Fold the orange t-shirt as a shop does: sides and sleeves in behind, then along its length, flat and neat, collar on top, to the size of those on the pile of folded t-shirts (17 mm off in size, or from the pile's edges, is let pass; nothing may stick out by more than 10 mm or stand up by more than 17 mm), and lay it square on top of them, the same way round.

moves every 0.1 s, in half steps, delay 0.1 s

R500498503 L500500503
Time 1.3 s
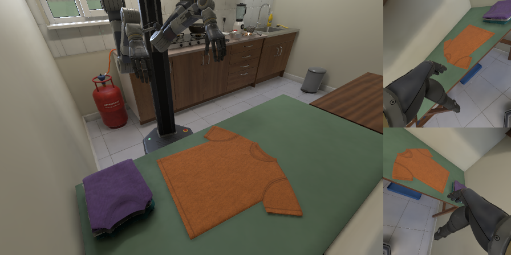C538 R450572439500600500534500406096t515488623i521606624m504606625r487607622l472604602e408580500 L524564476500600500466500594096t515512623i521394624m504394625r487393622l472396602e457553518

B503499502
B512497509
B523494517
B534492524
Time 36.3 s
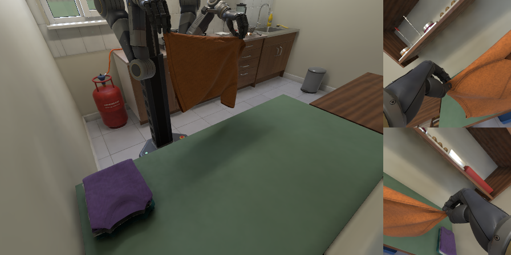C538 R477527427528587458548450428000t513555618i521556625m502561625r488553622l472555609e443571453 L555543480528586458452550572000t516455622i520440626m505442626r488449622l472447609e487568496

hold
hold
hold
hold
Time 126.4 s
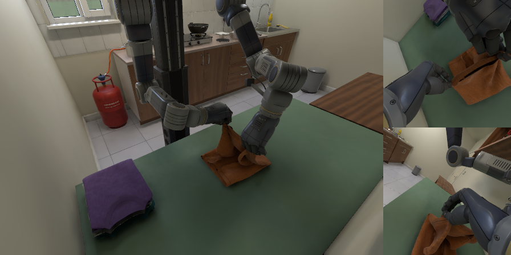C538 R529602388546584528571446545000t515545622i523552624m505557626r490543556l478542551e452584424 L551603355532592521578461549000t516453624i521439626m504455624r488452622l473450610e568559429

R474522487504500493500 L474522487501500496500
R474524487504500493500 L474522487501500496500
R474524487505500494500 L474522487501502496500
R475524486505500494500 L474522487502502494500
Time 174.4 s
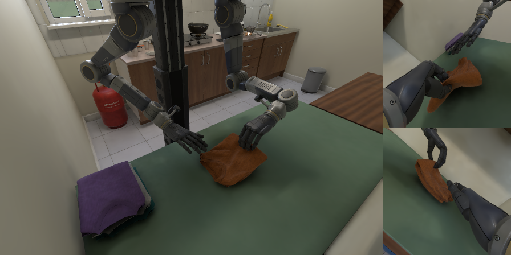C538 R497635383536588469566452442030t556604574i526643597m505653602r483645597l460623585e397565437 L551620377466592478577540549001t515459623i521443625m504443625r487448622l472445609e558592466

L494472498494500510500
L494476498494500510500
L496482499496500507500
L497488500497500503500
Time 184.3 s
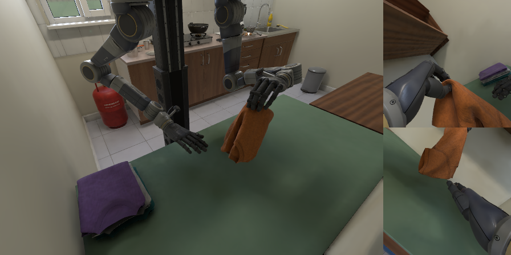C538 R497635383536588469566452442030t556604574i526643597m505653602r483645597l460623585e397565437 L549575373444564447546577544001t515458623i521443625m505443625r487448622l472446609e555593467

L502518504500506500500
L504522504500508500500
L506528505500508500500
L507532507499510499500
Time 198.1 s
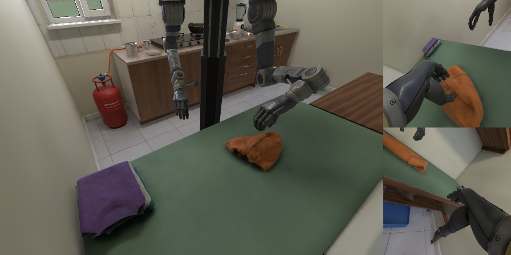C538 R490631445506589455512454412096t515491624i521604625m504603625r488604622l472603603e468569562 L573610394486599497597514521045t515483624i521423626m504423625r487423622l472421609e597588468

R497498497e518504497
Re486502498
Re483500498
R499500501e486500498
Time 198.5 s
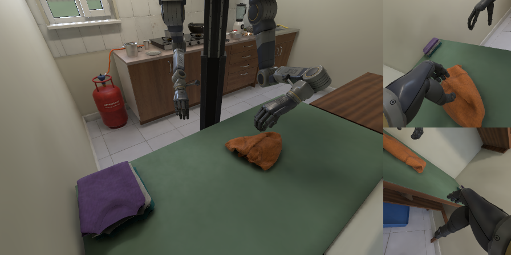C538 R490630443505590456511456411096t515491624i521603625m504603625r488604622l472603603e478570562 L573609394486599497597514521045t515483624i521423626m504423625r487423622l472421609e598588467

Re489502498
R508490491503502500500t500503501i500499500m500499500r500497500l500497502e527508494 L501498496
R519476469506506500500t500511502i499496501m500497500e591516482 L502494483
R520470459507508501500t500503501i500499500m500499500e607518469 L503492479500498500500
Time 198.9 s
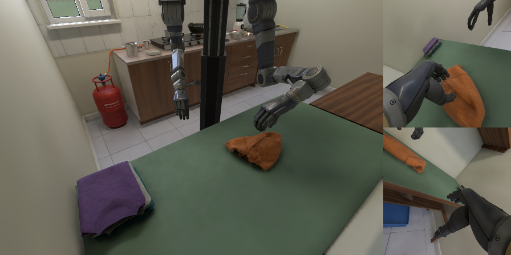C538 R491629442506590457510456411096t515491624i521603625m504603625r488603622l472602604e478570561 L573609393486599497597514521045t515483624i521423626m504423625r487423622l472421609e598588467

R510480474504506501500t500509502i500495502m500497501e550510480 L503496487
Rt500496499i501500500m500499500e496504496
Rt500504500i500497500m500497500e476504503
R501496499t500496498m500497500r500496500l500498501e487506497 L497496500
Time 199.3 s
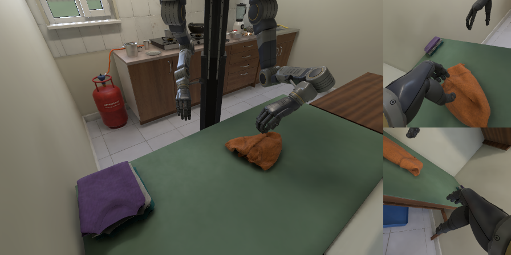C538 R494625437503591460507460409085t515499626i521599626m504600626r488601622l472600605e491573557 L574609390486599498597514522045t515483624i521423626m504423625r487423622l472421609e598586464

R518484476504506501500t500499500i499500500m500499500e538514475 L501494487
R529474459507510501500t500508501i500495501m500496500e575518457 L504494477
R515480468t500503500i500499500m500499500e542514468 L505496483
R504492490t500511500i500495500m500497500e490510491
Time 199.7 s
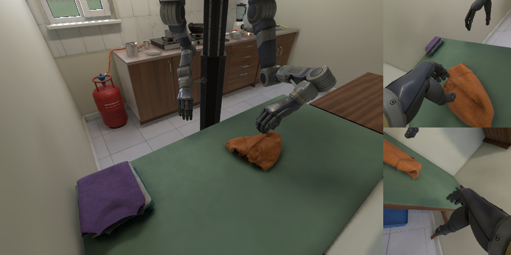C538 R497622432501593462503462407083t515499626i521597626m504597625r488597622l472598606e497576552 L574608387486599497597514522045t515483624i521423626m504423625r487423622l472421609e599585462

R500498503500500500500t501516500i500492501m500495500e466510502 L499498504499500499500
R501498501t500496499i500500499m500498500r500497500l501498501e471512496 L497496503
R517488478504508498500t500493499i500503499m500499500l501497501e512518471 L501494487
R531478458510514498500t500489499i500504499m500501500e536526447 L503496473500498497500
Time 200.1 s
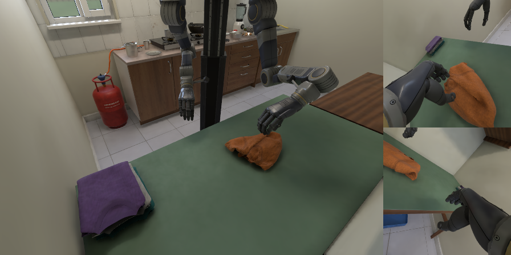C538 R498621430501593463502463407065t515511626i521590627m504593625r488596622l472598606e493578551 L574608386487599497597514522045t515483624i521423626m504423625r487423622l472421609e599585461

R522482466508512499500t500495499e514524457 L506498478
Rl500499501e483516483
R500498503i500501500m500499500r500499500l500498501e473510497 L497496503
R509490490501504499500t500501500r500497500e484520473 L497494495
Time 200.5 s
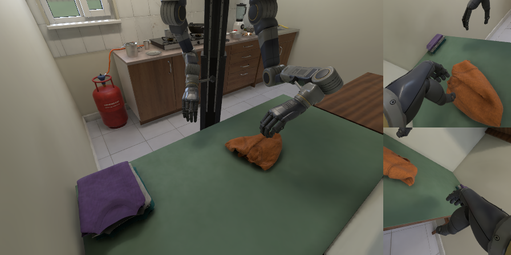C538 R502618424499595468495468405078t515500625i521594626m504594625r488594622l473595607e496582543 L575607382488599497597513523045t515483624i521423626m504423625r487423622l472421609e600583458

R530480460507514498500t500508501i500497500m500498500r500495500l500497501e493538430 L501492474501498499500
R535478448510516498500t500504500i500497500m500496500l500497501e480546408 L505494467
R526482459508512499500t500503500i500497500m500495500r500497500e456540411 L505498473
R521486470507510498500t500501500i500497500e435534411 L502496480499500499500
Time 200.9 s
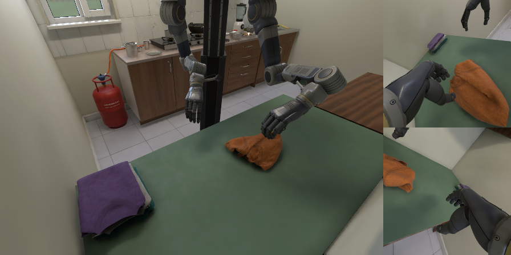C538 R507615417498596472487472405072t515505625i521592626m504591625r488590622l473591608e492589531 L576606378488599498596512523045t515483624i521423626m504423625r487423622l472421609e601580453

R521486476505508497500t500501500i500497500e407528388 L500494484
R519492479507508498500t500503500i500497500m500496500r500496500l500497501 L500494484500498497500
R518494473508510499500i500497500m500497500 L500496482
R519490466507512501500t500503500i500497500 L501496477500498497500
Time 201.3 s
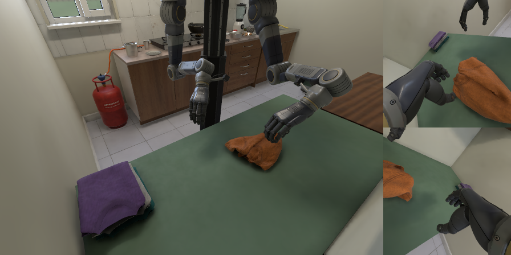C538 R512613411497597477480477405066t515506625i521589626m504587625r488588622l473590609e473595507 L576606373489599498596511524045t515483624i521423626m504423625r487423622l472421609e601577450

R525486463506512500500t500499500i500501500r500498500l500497500 L504498477
R531488458508514497500i500501500m500499500r500499500l500498500 L506496476
R537490450511518496500t500503500i500497500m500495500r500496500l500496500 L504496471500498497500
R543496445511518496500t500503500 L501498466
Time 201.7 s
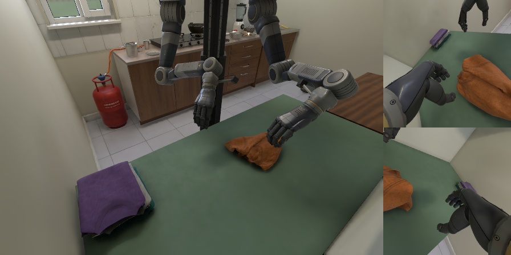C538 R517611402495599484471483406064t515507625i521588626m504585625r488584622l473585610e465589478 L577605367491600498596510525045t515483624i521423626m504423625r487423622l472421609e602573445

R549502447510518495500m500495500r500496500l500497500 L501500466501498496500
R552510453510518495500t500503500i500496500 L501502466501496496500
R556518458511518494500i500496500m500498500r500498500l500498500 L501504469500496494500
R555520465508516494500t500503500i500496500 L500506473
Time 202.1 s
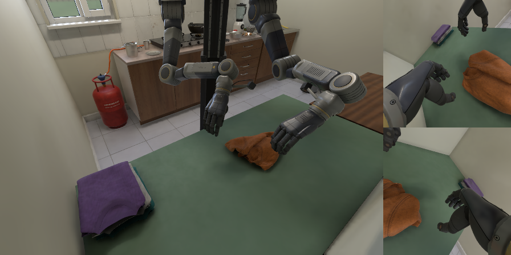C538 R528612391496600493457492410056t515510625i521583626m504579625r488580622l473582610e476580460 L578606359493600499596507527045t515483624i521423626m504423625r487423622l472421609e601566439

R548520473507514495500t500504500i500496500m500499500r500498500 L499506477500498497500
R534518479505512497500t500504500 L499502483500498497500
R523512486503508497500t500506499i500497499m500498499 L498500490
R511506494t500501500i500499500m500499500 L497500497
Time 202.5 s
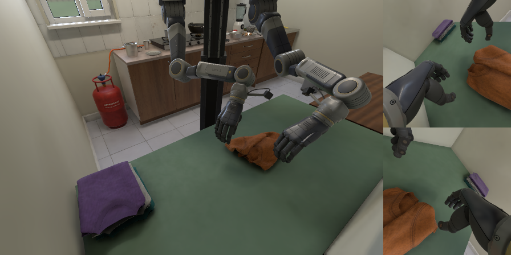C538 R539617384499600500447499416048t515515625i521578626m504578625r488578622l473580610e489572452 L578607353496600499596504529045t515483624i521423626m504423625r487423622l472421609e600559434

hold
R499498501m500501500
R499498501500500500500
L499498504501500499500
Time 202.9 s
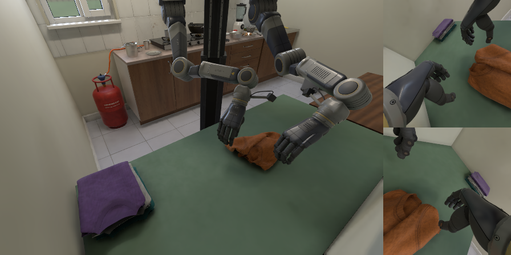C538 R541618383500600500445500416046t515516625i521577626m504577625r488578622l473580610e491571452 L578608352496600499596504529045t515483624i521423626m504423625r487423622l472421609e599559433

hold
L497498503
hold
R496498504
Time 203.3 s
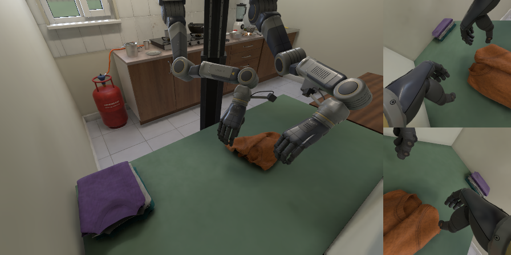C538 R541618383500600500445500416046t515516625i521577626m504578625r488578622l473580610e491571452 L578608352497600500596503529045t515483624i521423626m504423625r487423622l472421609e599558433

R495498503
R495498503
hold
hold
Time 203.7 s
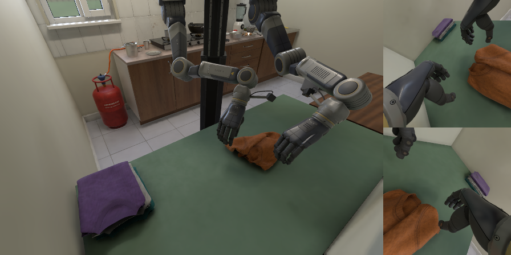C538 R540618383500600500445500416046t515516625i521577626m504578625r488578622l473580610e491571452 L578608352497600499596503529045t515483624i521423626m504423625r487423622l472421609e599558433

hold
R499502501500502500500
R500506500
R504512498499504499500
R504516498499506499500
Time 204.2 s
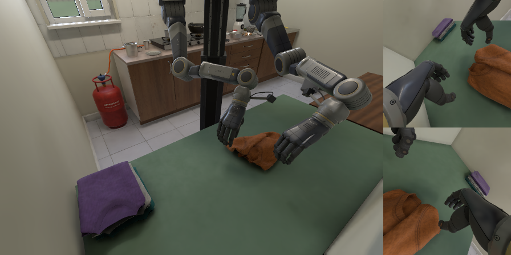C538 R540619383500600500444500417046t515516625i521577626m504578625r488578622l473580610e491571452 L578608352497600499596503529045t515483624i521423626m504423625r487423622l472421609e599558433

R504522498500506500500
R504526498500506500500
R503526500500506500500
R500526503
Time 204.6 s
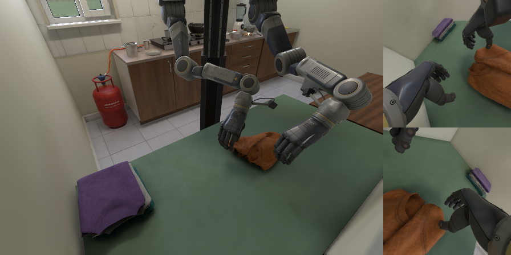C538 R542624382500600500440500420046t515516625i521577626m504578625r488578622l473580610e494570452 L578608352497600499596503529045t515483624i521423626m504423625r487423622l472421609e599558433

R500528503
R499528501
R499524501
R499520501
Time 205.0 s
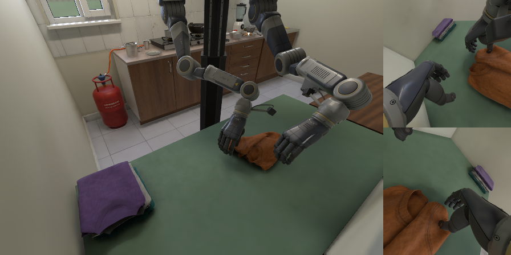C538 R542631382500600500440500420046t515516625i521577626m504578625r488578622l473580610e497570453 L578608352497600499596503529045t515483624i521423626m504423625r487423622l472421609e599558433

R497514503
R497508503
hold
hold
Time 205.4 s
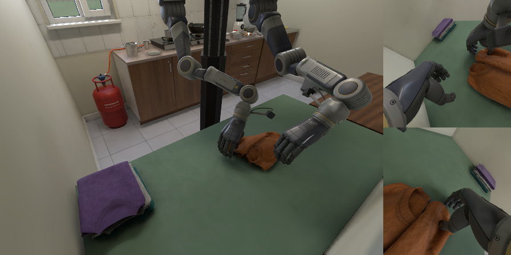C538 R542634382500600500440500420046t515516625i521577626m504578625r488578622l473580610e498570453 L578608352497600499596503529045t515483624i521423626m504423625r487423622l472421609e599558433

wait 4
R500500503
R500502503
hold
hold
R497500503
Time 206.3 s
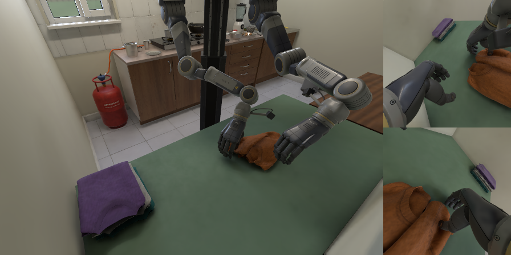C538 R542634382500600500440500420046t515516625i521577626m504578625r488578622l473580610e498570453 L578608352497600499596503529045t515483624i521423626m504423625r487423622l472421609e599558433

R497502503t500501499
hold
R499500501
R499502501
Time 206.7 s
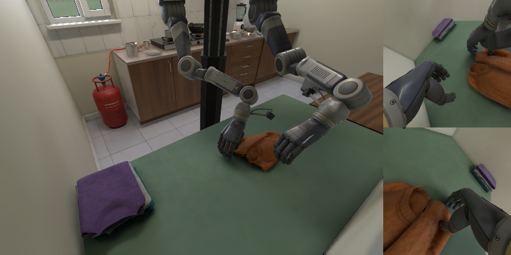C538 R542635382500600500440500420046t515517624i521577626m504578625r488578622l473580610e498570453 L578608352497600499596503529045t515483624i521423626m504423625r487423622l472421609e599558433

hold
R497500503
R496502502
Rt500500501
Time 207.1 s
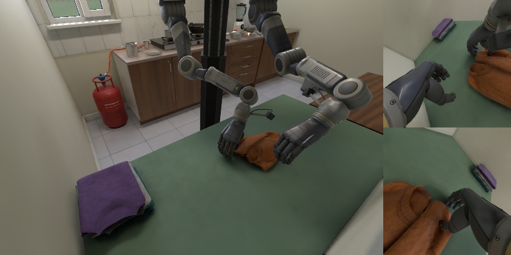C538 R542635382500600500440500420046t515517624i521577626m504578625r488578622l473580610e498570453 L578608352497600499596503529045t515483624i521423626m504423625r487423622l472421609e599558433

hold
R497500503
hold
Rt500502500i500498500m500498501r500498500l500498500
R499502504t500505499i500497499m500499500r500494500l500493500
Rt500503500i500497500m500498500r500498500l500499500
R499502504t500504500i500498500r500495500l500495500
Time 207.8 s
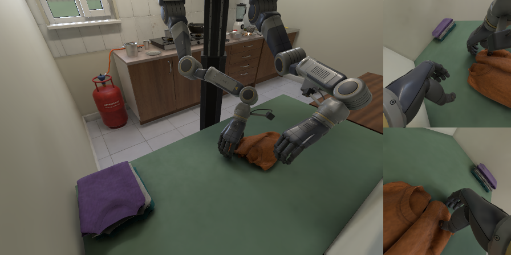C538 R542635382500600500440500420044t515517625i521576625m504576625r488575622l472578610e498570453 L578608352497600499596503529045t515483624i521423626m504423625r487423622l472421609e599558433

R498502506t501510498i500495499m500497499
R498504506t500504500i500496500m500495500r500498500l500497499
R499504504t500506499i500497500m500498500r500497500l500497500
R499502504t500500501i500500501m500499501l500498500
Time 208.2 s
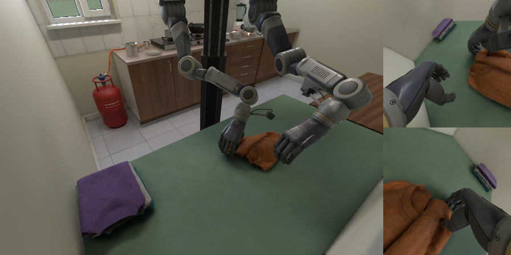C538 R543635382500600500440500420035t515522624i521571625m504573625r488571622l472573609e498570453 L578608352497600499596503529045t515483624i521423626m504423625r487423622l472421609e599558433

R498502506500502500500t500501500i500499500r499496500l500496500
Rt501507499i500496499m500497499l500496500
R499502504t500504500i500494500m500494500r500496500l500496500
R499502504i500496500
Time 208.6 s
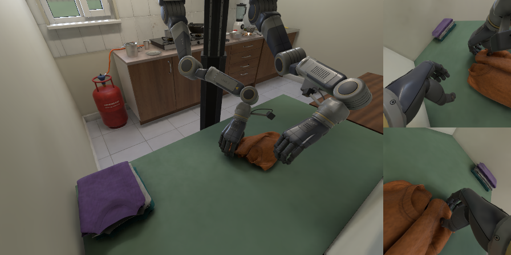C538 R543635383500600500439501421031t515524624i521569625m504572625r487567622l472569609e499570454 L578608352497600499596503529045t515483624i521423626m504423625r487423622l472421609e599558433

R498502506t500503500i500496500m500496500r500496500l500496500
R498502506t501504500i500496500m500495500
Rt500504500i500496500m500495500r500496500l500496500
R499502504t500504500i500496500m500495500
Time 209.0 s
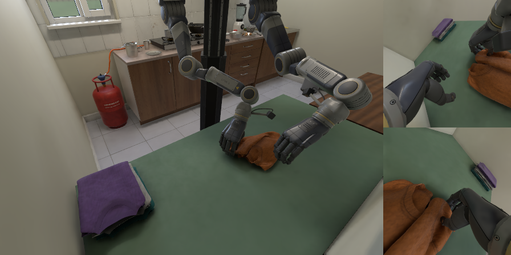C538 R544635383500600500439501421022t515527624i521563625m504565625r487563622l472564609e499570454 L578608352497600499596503529045t515483624i521423626m504423625r487423622l472421609e599558433

R498504506t500505500i500495500m500495500r500496500l500496500
R498504506t501505500m500495500r500497500
R498502506499500501500t501505500i500495500m500495500r500495500l500494500
R498504506t500506500i500495500m500495500r500495500l500494500
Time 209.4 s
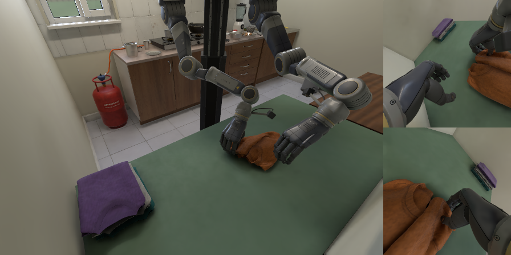C538 R544635384500600500439501421013t515530625i521558625m504559626r487558622l472560609e499571454 L578608352497600499596503529045t515483624i521423626m504423625r487423622l472421609e599558433

Rt500507500i500495500m500494500r500494500l501494500
R496504504t500507500i500494500m500494500r500494500l501494500
Rt501502499i500494499m500494499r500494500l500495500
R495504503t501504499
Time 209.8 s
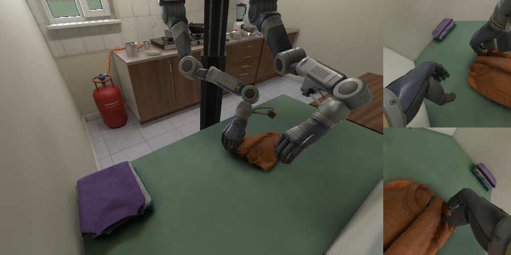C538 R545635384500600500439500421004t514533626i521552626m504552626r487551622l472553610e499571454 L578608353497600499596503529045t515483624i521423626m504423625r487423622l472421609e599558433

Rt501515496i500495498m500497498
Rt502524492i499492496m500496497
Rt503529489i499490495m500495497
hold
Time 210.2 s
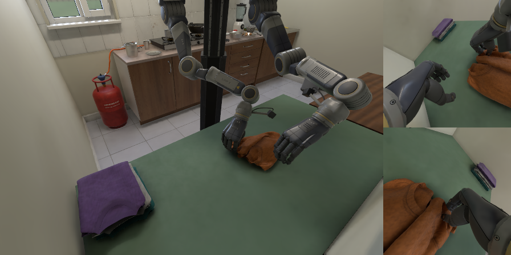C538 R545635384500600500439500421000t515536625i521550625m504550625r487547622l472549609e499571454 L578608352497600499596503529045t515483624i521423626m504423625r487423622l472421609e599558433

hold
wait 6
R497498503
R496494504499500501500
R495486506496498502500
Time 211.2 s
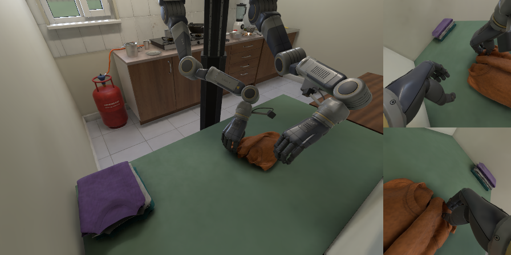C538 R544635384500600500439500421000t515539624i522551626m504550625r487547622l472549609e499571454 L578608352497600499596503529045t515483624i521423626m504423625r487423622l472421609e599558433

R493478507496496502500
R493474507497496503500
R494472510497496503500
R492472512495496503500
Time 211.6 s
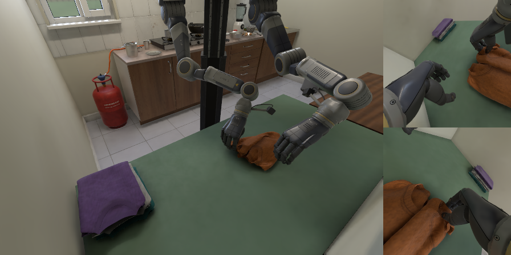C538 R543631385498600498441497419000t515539624i522551626m504550625r487547622l472549609e496572455 L578608352497600499596503529045t515483624i521423626m504423625r487423622l472421609e599558433

R492476515495496503500
R491478516495498503500
R488478516495498503500
R488476519495496503500
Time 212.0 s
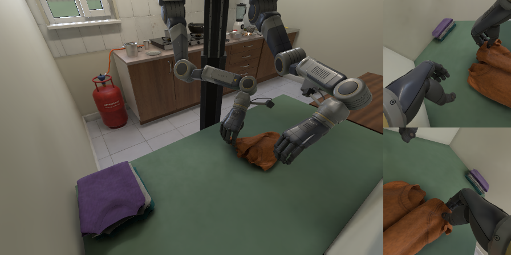C538 R542626388496600494443493418000t515539624i522551626m504550625r487547622l472549609e492575456 L578608352497600500596503529045t515483624i521423626m504423625r487423622l472421609e599558433

R487478521496496504500
R487480523497498503500
R486482525496498502500
R485482526495496503500
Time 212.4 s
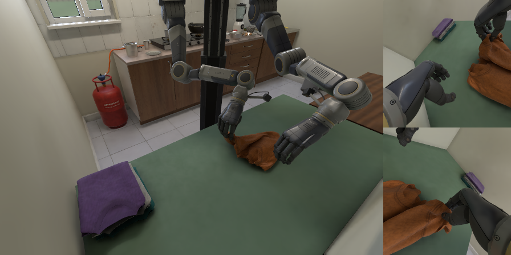C538 R540621392494599490445489417000t515539624i522551626m504550625r487547622l472549609e489578458 L578608352497600499596503529045t515483624i521423626m504423625r487423622l472421609e599558433

R485484526495496503500
R486486525496498502500
R486490522497498503500
R490494518497498503500
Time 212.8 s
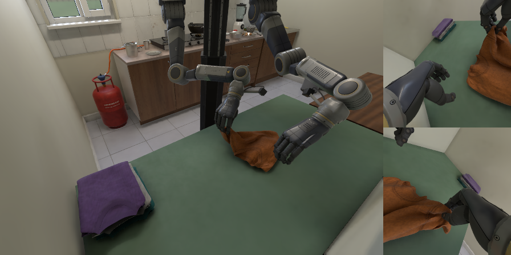C538 R537618397492599486448484416000t515539624i522551626m504550625r487547622l472549609e484581462 L578608352497600499596503529045t515483624i521423626m504423625r487423622l472421609e599558433

R492496512
hold
hold
hold
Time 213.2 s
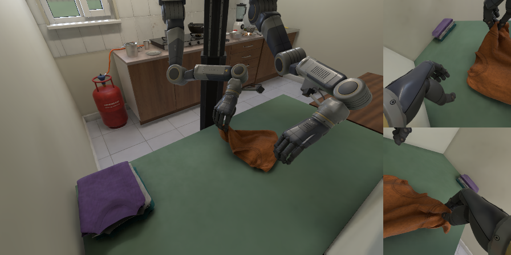C538 R535617399491598485449483416000t515539624i522551626m504550625r487547622l472549609e483582463 L578608352497600499596503529045t515483624i521423626m504423625r487423622l472421609e599558433

hold
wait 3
L493500505500496500500
L489504506500492500500
L486508509499488499500
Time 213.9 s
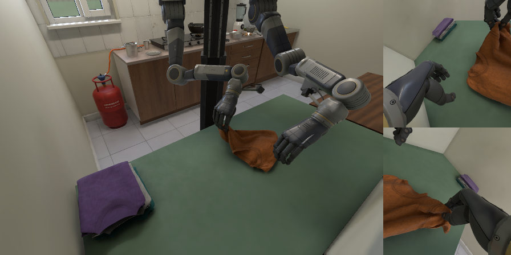C538 R535617399491599485449483416000t515539624i522551626m504550625r487547622l472549609e483582463 L577608353497600500595503531045t515483624i521423626m504423625r487423622l472421609e599559433

L482512511500482497500
L478518513501478499500
L474524514501474499500
L475526513500472497500
